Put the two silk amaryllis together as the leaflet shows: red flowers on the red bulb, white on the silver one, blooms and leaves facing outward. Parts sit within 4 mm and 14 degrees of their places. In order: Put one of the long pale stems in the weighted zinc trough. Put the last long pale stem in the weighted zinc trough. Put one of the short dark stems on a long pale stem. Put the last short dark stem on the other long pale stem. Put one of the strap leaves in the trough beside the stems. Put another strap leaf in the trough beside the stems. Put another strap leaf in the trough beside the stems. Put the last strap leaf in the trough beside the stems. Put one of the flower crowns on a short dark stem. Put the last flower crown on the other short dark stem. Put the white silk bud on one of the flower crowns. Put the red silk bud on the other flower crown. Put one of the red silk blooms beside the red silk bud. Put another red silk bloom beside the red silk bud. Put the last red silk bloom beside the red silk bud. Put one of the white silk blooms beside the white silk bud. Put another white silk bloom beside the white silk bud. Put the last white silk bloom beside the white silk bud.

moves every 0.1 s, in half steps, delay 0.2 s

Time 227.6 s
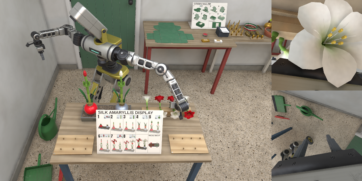C543 R295779651500600500449500586064e352732695 L579796529487568572401486495011e551718538

hold
L504504503
L505502504
hold
L506502503
L508502502
L509502504
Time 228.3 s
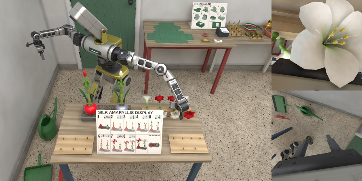C543 R295779651500600500449500586064e352732695 L579796529486568572401486495011e551719538

L511502503
L508502502501500497500
L503502501502500499500
L501500502
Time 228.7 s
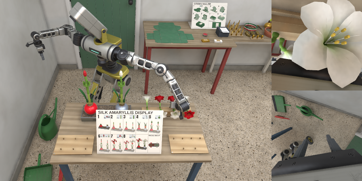C543 R295779651500600500449500586064e352732695 L580796529486568572401485494011e550719537

L498498501
L498496501
hold
L498500501
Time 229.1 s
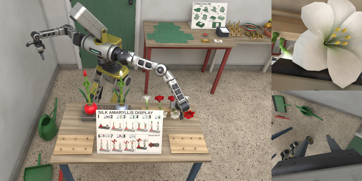C543 R295779651500600500449500586064e352732694 L579796529486568572401486494011e551719538

L498502501
L498504501
hold
hold
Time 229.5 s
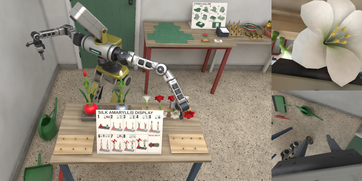C543 R295779651500600500449500586064e352732694 L579796529486568572401486494011e551719538

L498502501
hold
hold
L500502500
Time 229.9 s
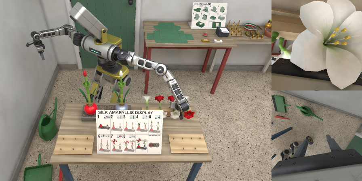C543 R295779651500600500449500586064e352732695 L579796529486568572401486494011e550719538

hold
L496504500
L493502499
L496502500
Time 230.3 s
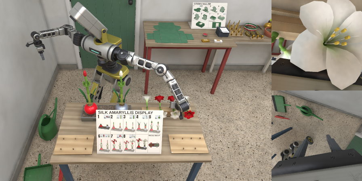C543 R295779651500600500449500586064e352732695 L579796530486568572401486494011e550719537

L501502502
L503504501
hold
hold
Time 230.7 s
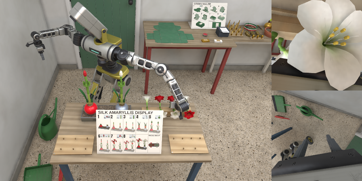C543 R295779651500600500449500586064e352732695 L579796530486568572401485494011e550719537

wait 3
L500504500
L500502500
hold
L501502502
hold
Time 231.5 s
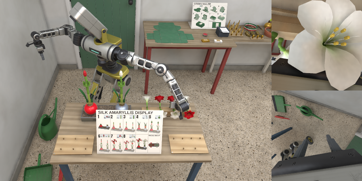C543 R295779651500600500449500586064e352732695 L579796530486568572401485494011e550719537

L503504501
hold
L504502500
L505502497499500498500
hold
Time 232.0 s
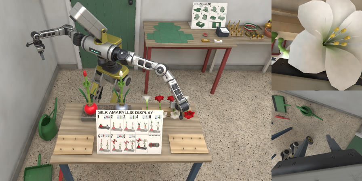C543 R295779651500600500449500586064e352732695 L579796530485567572401485494011e550719537

L507504496
L506504494
L507502492
L504504491
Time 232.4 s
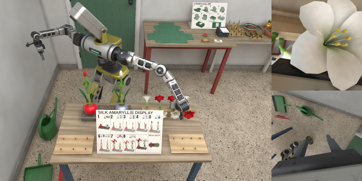C543 R295779651500600500449500586064e352732695 L579796529485567573401485494011e550719536

L502504495
L499504498
hold
L497504499
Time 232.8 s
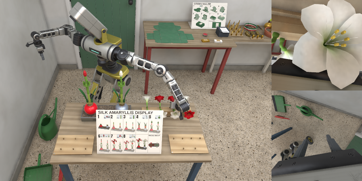C543 R295779651500600500449500586064e352732695 L579796529486567573401486494011e550719536

hold
L500502500
hold
L500504500
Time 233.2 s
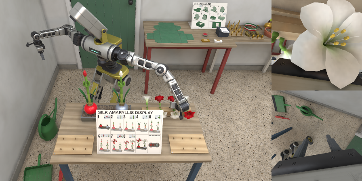C543 R295779651500600500449500586064e352732695 L579796529486568572401486494011e550719537

L499502498
L498502497
hold
L497504495
L496504493
L493502492
L493504492
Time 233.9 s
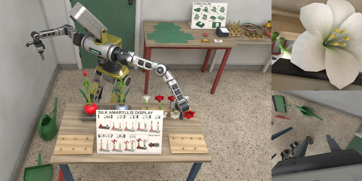C543 R295779651500600500449500586064e352732695 L579796529486567573401487494011e550719537

L493504492
L491504491
L492504493
L494504497
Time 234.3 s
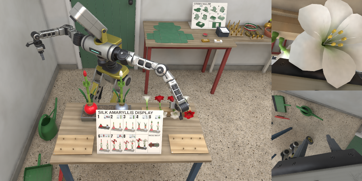C543 R295779651500600500449500586064e352732694 L579796529487567573401487494011e550719537

L495504496499500503500
L495502496
hold
hold
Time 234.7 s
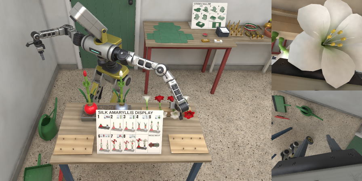C543 R295779651500600500449500586064e352732695 L579796529487567573401487494011e550719537

L496502497
L496498497498502501500
L499496498
L499498498
L500500500
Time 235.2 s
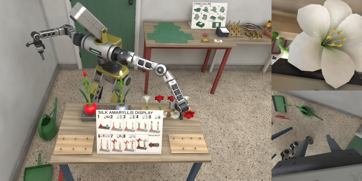C543 R295779651500600500449500586064e352732695 L579795529488567573401487495011e550718537

L500502500
L500504500
hold
hold
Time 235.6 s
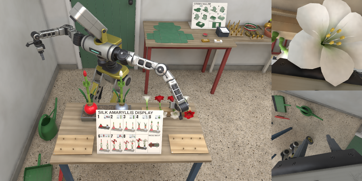C543 R295779651500600500449500586064e352732695 L579796529487567573401487495011e550719537

L500504500
L497502504
L496502509
L497502511
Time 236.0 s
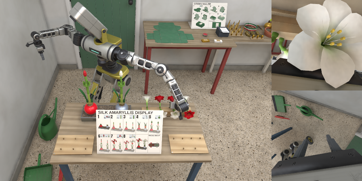C543 R295779651500600500449500586064e352732695 L579796529488568573401487495011e550718537

hold
L500502500
hold
L500504500
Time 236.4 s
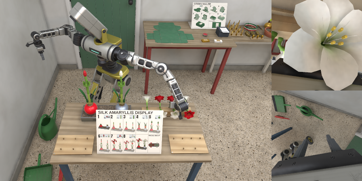C543 R295779651500600500449500586064e352732694 L579796530487568573401487495011e551718538

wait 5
L500502500
L501502502
L501502506
L502502508
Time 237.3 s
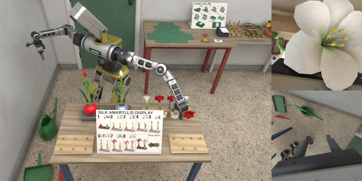C543 R295779651500600500449500586064e352732695 L579796530487567573401487495011e551718538

L505502509
L506502510
hold
L504502507
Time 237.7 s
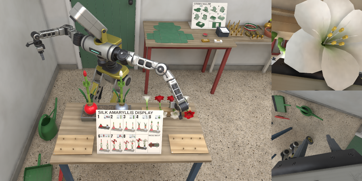C543 R295779651500600500449500586064e353732695 L579796530487568572401486495011e551718538

L505502504
L504502503
L503502501
L503502501
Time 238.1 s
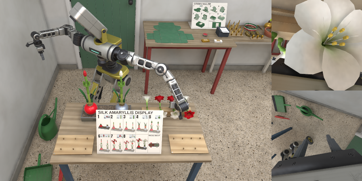C543 R295779651500600500449500586064e352732695 L579796530487567573401486495011e550718538

L502502499
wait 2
L499502498
L502502499
L503502498
hold
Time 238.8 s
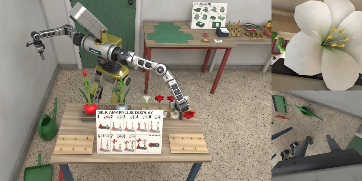C543 R295779651500600500449500586064e352732694 L579796530487567573401487495011e550719537

L505504497
L506504499
L507504496
L509504495
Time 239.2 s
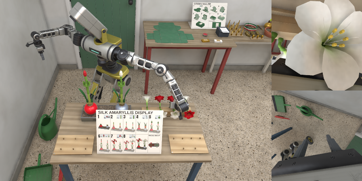C543 R295779651500600500449500586064e352732695 L579796530487567573401486495011e550719537

L509504495
hold
L505502497
L503504498
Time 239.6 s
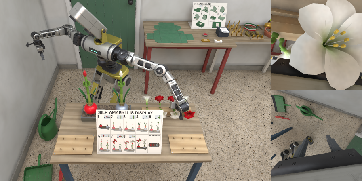C543 R295779651500600500449500586064e352732695 L579796529486567573401486495011e549720536

L500504500499498498500
hold
hold
L500500500
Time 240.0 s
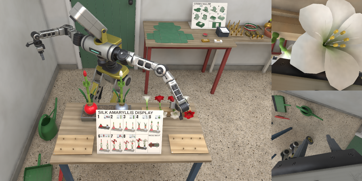C543 R295779651500600500449500586064e353732694 L579796529486567573401486494011e550719536

hold
hold
hold
L502500499500500500517
